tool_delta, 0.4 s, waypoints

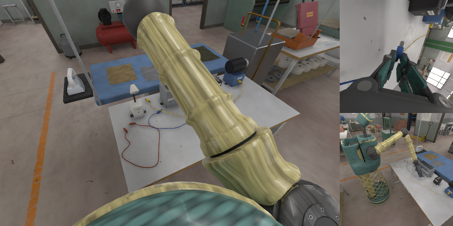R 269 658 713, 74 62 27, 62 -78 10, 13. Base. Head -26 47. Camera 738, 0 73 68, 100 0 0

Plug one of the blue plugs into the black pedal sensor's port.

R525558579451521482487 B500500500
